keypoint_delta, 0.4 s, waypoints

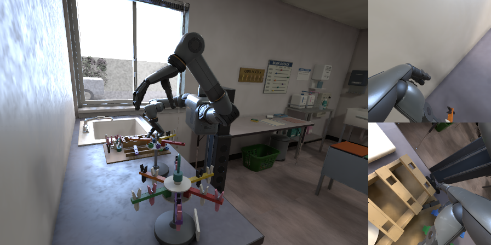R -175 491 1166, -21 89 -41, 81 39 44, 87, tips 17 -13 122, 33 142 97, 6 40 65, -13 38 59. L -88 121 601, 0 100 0, 97 0 25, 96, tips 17 13 122, 29 -106 123, 6 -107 125, -18 -107 121. Base. Camera 535, 2 28 96, 100 -6 0

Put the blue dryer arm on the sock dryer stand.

R503506493503501502496498498t500500500i499500500m500500500r500500500 L500500500
